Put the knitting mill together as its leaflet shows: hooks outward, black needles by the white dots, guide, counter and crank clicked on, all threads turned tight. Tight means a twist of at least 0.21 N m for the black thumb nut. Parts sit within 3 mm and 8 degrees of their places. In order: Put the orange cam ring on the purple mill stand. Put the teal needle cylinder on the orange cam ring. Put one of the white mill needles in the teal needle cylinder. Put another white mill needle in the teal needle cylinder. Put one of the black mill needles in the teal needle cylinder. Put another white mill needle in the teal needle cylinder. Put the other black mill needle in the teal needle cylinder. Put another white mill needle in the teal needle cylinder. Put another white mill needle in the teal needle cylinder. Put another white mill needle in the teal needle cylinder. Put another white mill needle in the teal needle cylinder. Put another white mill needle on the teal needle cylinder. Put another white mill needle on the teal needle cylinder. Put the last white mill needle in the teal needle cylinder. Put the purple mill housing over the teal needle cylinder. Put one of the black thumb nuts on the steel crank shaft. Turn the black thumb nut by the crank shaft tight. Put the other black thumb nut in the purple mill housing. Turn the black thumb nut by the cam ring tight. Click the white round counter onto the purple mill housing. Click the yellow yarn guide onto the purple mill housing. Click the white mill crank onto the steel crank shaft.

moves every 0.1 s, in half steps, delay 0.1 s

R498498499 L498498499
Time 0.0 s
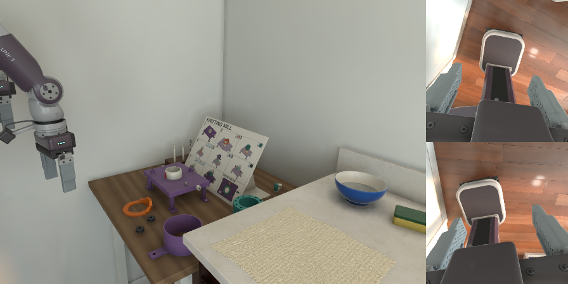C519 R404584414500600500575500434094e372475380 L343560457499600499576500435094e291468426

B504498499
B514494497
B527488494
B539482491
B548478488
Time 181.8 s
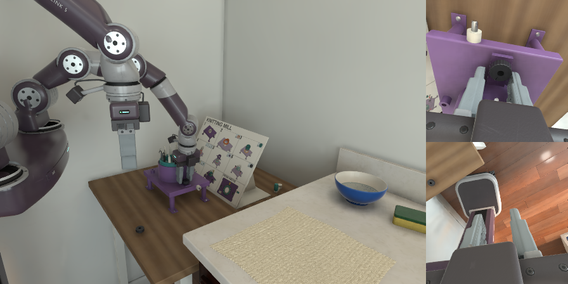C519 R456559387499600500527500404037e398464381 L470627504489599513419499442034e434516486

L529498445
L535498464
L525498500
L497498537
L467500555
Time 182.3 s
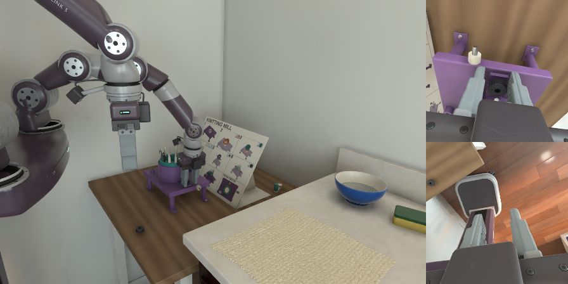C519 R457559386500600500527500404037e398464381 L476627498488598514419498442035e436519482

L463498537
L472498501
L501498464
L527496444500496500500
L527498458500472500500
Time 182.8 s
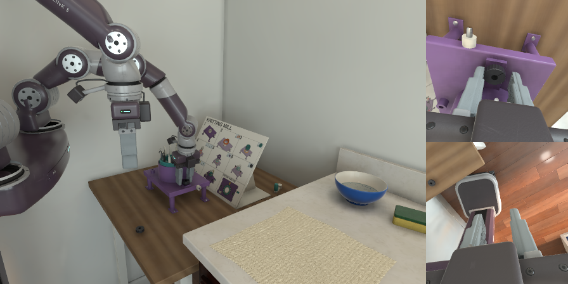C519 R457559388499600500527500404037e398464381 L472627500489599513419499442035e434516484

L513498489500444500500
L492498516500432500500
L476500528500434500500
L479500523500458500500
hold
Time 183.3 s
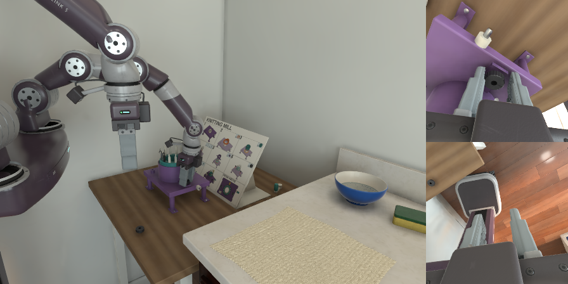C519 R457559387500600500527500404037e398464381 L472627500484598508456500410034e436519485

L497498501
hold
L498498499500500500466
hold
hold
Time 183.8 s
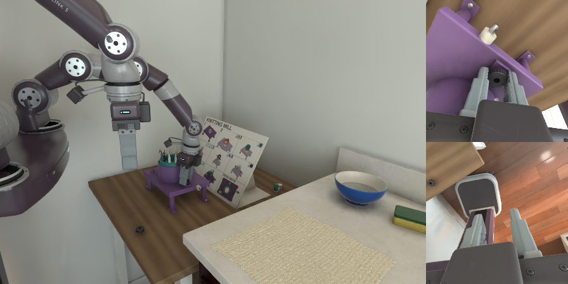C519 R457559387499600500527500404037e398464381 L472627501483598507458500409025e435519486

hold
L498498499498502499500
L497498501498514499500
L499498502500530500500
L499500502500544500500
L501500503500552500500
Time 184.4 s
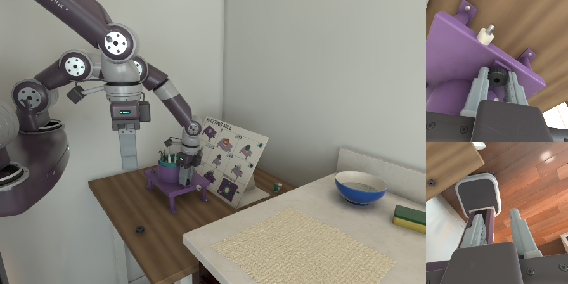C519 R457559387499600500527500404037e398464381 L472627501485598509449500414025e435519486

L501500503500554500500
L501500503500554500500
L501500503500554500500
L501500503500556500500
L503500504500556500500
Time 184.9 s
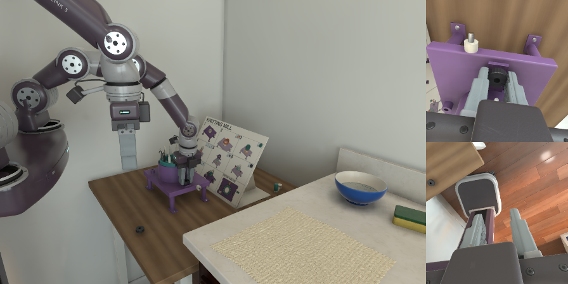C519 R457559387499600500527500404037e399464381 L472627501491598515414499450025e435516484

L503500504500556500500
L504500502500556500500
L504500502500556500500
L504500502500550500500
L504500502500540500500
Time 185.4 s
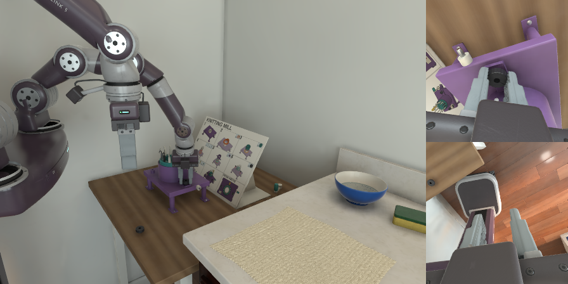C519 R456559387500600500527500404037e399464381 L473627501499599517400499498025e433514484

L502500501500524500500
hold
hold
hold
L502500501501504498510
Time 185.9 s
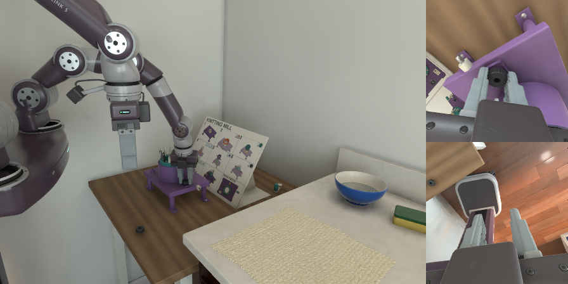C519 R457559387500600500527500404037e399464381 L473627501501599517401499515025e433513484

L502500501501504498508
L500500500500502500500
hold
L500496496500476500500
L503496486500434500500
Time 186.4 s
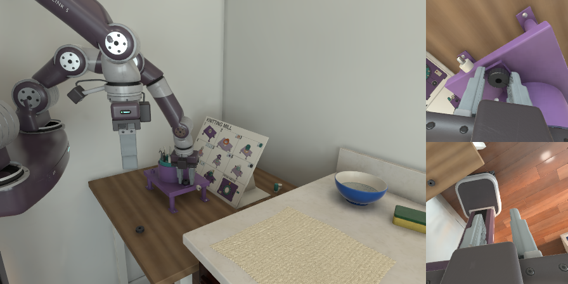C519 R457559387499600500527500404037e398464381 L473628501501599517401499515033e433513484

L510496481500406500500
L519498485500396500500
L512498507499420497500
L489498537500460496500
L470498545500490496500
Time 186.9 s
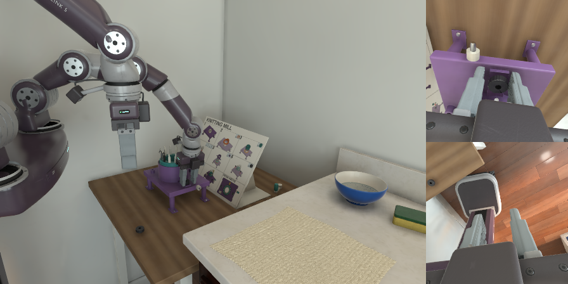C519 R456559387500600500527500404037e398464381 L474628500488598514418498443035e436519483

L463498523
L481498485
L514498451
L535498451
L534498477
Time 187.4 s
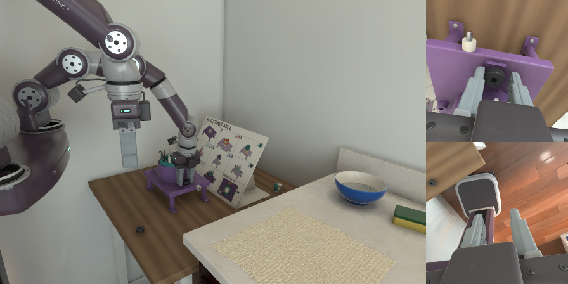C519 R456559388500600500527500404037e398464381 L472628499489598514419499442034e434516484

L514496516
L480498551
L461500552
L462500525
L482500484
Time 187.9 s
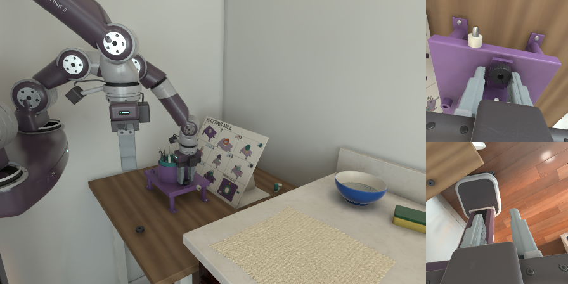C519 R456559386500600500527500404037e398464381 L471627504489599513419499442033e434517486

L516498448
L531496446500484500500
L523496469500458500500
L505496498499438502500
L484498521499432502500
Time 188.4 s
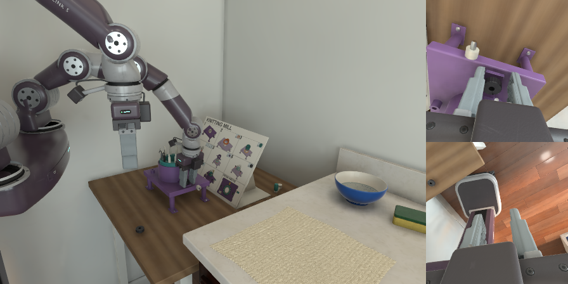C519 R457559387499600500527500404037e398464381 L475627497487598512432500426034e436518482

L475500525498446499500
L481500515498472499500
L495498506
hold
hold
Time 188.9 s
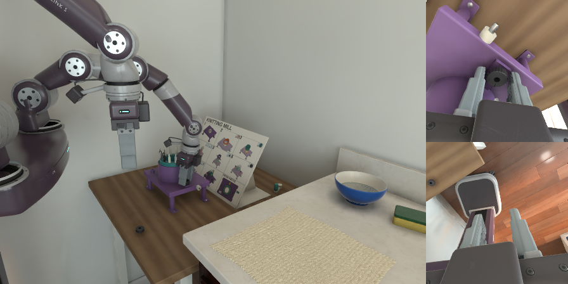C519 R456559387500600500527500404037e398464381 L472627501483598506459499409033e435519486

L498498499
L497498501500500500466
hold
L498498499
hold
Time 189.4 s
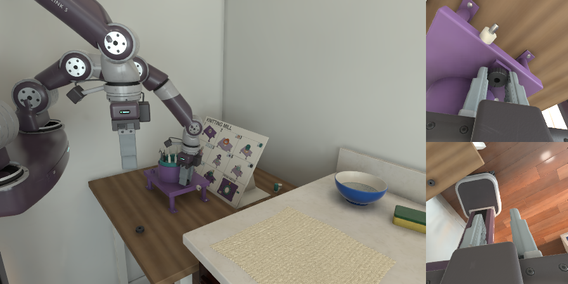C519 R457559387500600500527500404037e398464381 L472627501483598506459499409027e435519487

L498498499500504500500
L500498500500516500500
L499498502500530500500
L499498502501544498500
L501500503501552498500
L501500503500554500500
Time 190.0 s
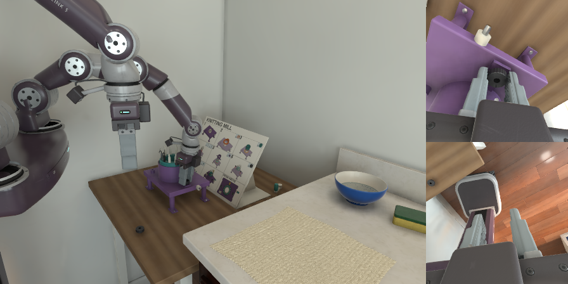C519 R457559387499600500527500404037e398464381 L472627501485598510441499419027e435518485

L501500503500556500500
L501498503500556500500
L501498503500558500500
L504498502500558500500
L504498502500558500500
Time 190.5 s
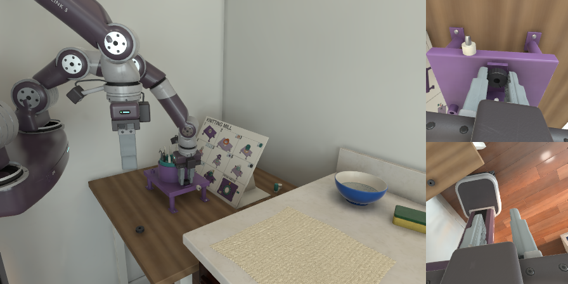C519 R457559387499600500527500404037e398464381 L472628501492598515409499458027e434516484

L504498502500558500500
L504498502500556500500
L504498502499546497500
L502498501499536497500
L503498499500522500500
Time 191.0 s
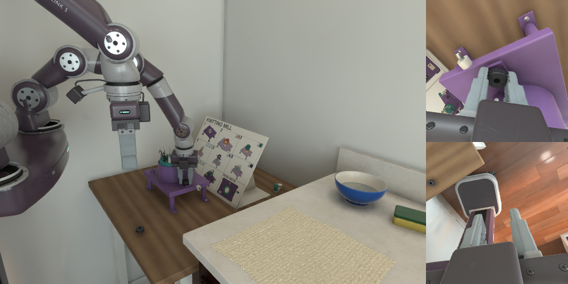C519 R456559387500600500527500404037e399464381 L473628501500599517400499507025e433514484

hold
hold
L503498499501502498519
hold
L498498499
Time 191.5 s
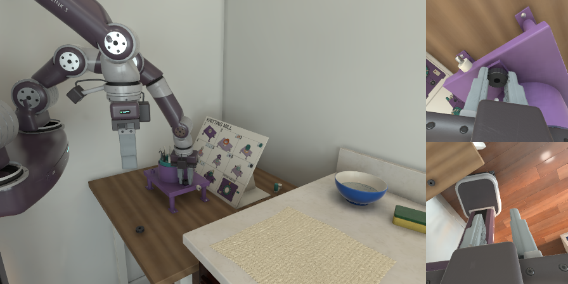C519 R456559387500600500527500404037e399464381 L473628501502599517401499516037e433513484

hold
L496494500
L494482495
L489470483500498500500
L472468458500494500500
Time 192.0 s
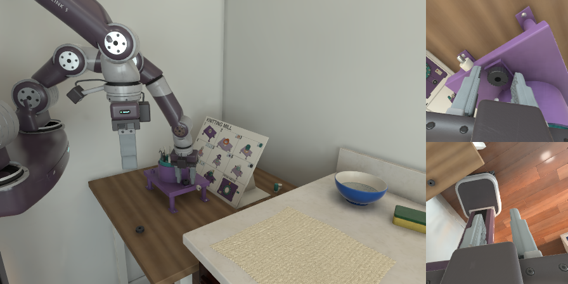C519 R457559387500600500527500404037e398464381 L473626501502599517401499517044e432512483

L452476436500490500500
L434492415500488500500
L423506401499486502500
L421518397497484501500
L422530400498484499500
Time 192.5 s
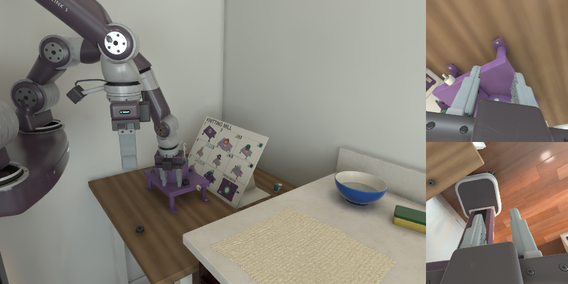C519 R456559387499600500527500404037e398464381 L460622483501598518400500508044e427503472

L424546404500484500500
L429558411499484502500
L440560425497486501500
L454554446497490501500
L473532470497494501500
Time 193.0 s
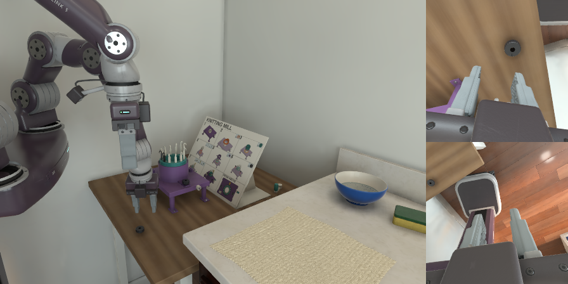C519 R457559387499600500527500404037e399464381 L441634459499598518400500493044e422511453

hold
hold
hold
L496512503
L493524505
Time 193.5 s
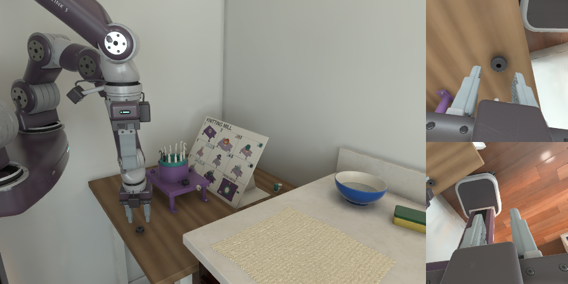C519 R457559387499600500527500404037e399464381 L438638455498598517400500491044e422514450

L494534508
L495538509
L496536507
L496532507
L497522505499500497500
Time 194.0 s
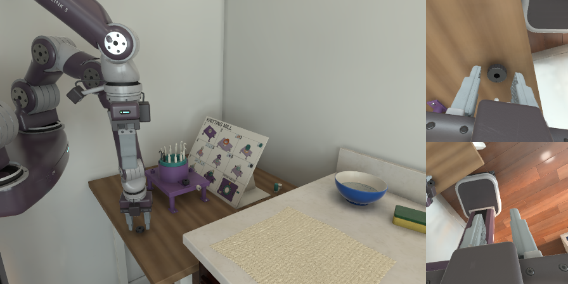C519 R457559387500600500527500404037e398464381 L437647456497598517400499491044e423523451

L496514503
hold
hold
hold
L500504500500500500460
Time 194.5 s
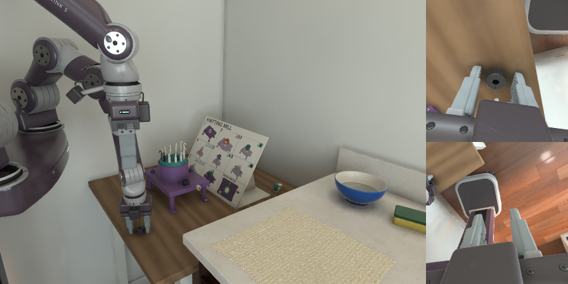C519 R456559387500600500527500404037e399464381 L437650457498599517400500491044e423525452

L500504500500500500460
L502504501501500498461
L501504503
hold
hold
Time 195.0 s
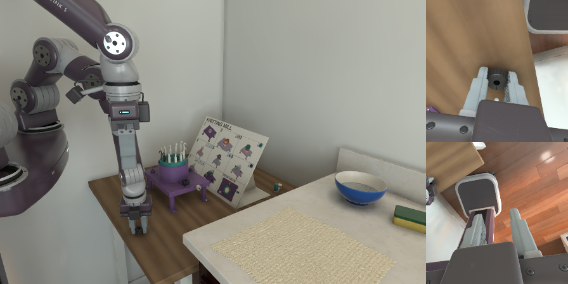C519 R456559387500600500527500404037e399464381 L437650457498599517400499491026e423525452

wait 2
L501484503501498498500
L499460502501490498500
L496432503500472500500
L492418507499448502500
L484420517499426502500
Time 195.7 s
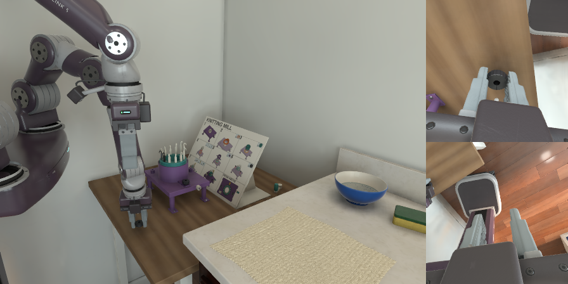C519 R457559387499600500527500404037e399464381 L437642457497599517402501481026e422518452

L480432530498410504500
L471452550498402504500
L465470567500398504500
L460480576501398503500
L457486581501400503500
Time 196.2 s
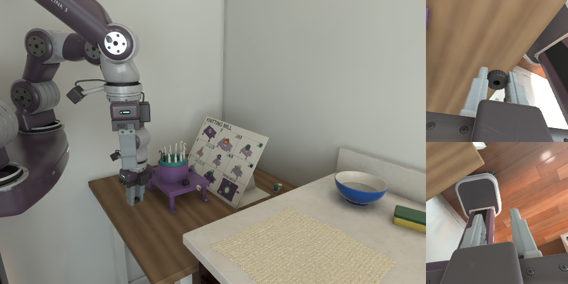C519 R457559387499600500527500404037e399464381 L432627467485599508447499415026e421503464

L455490585502400501500
L457490586502400501500
L457490586502400501500
L459490587502400501500
L462492586501402503500
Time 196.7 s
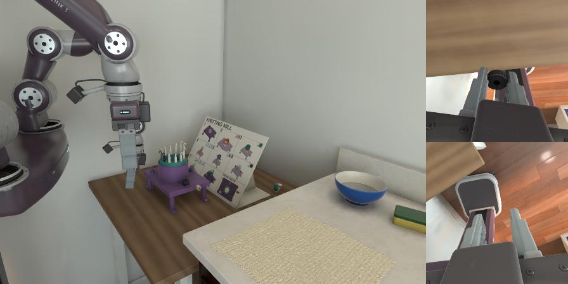C519 R457559387499600500527500404037e399464381 L421624489484598492538499407026e415499488

L464492585501400503500
L472490583502398501500
L485490580502400501500
L506494575502402501500
L526496570502402501500
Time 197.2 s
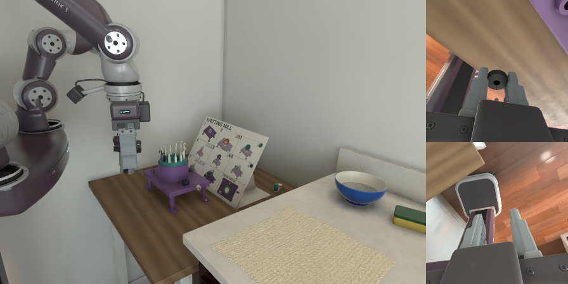C519 R456559387499600500527500404037e399464381 L414622512496598482597500476026e402498509

L550496565502400501500
L566496560502400501500
L576498558502400501500
L581498556501400498500
L580502554501406498500
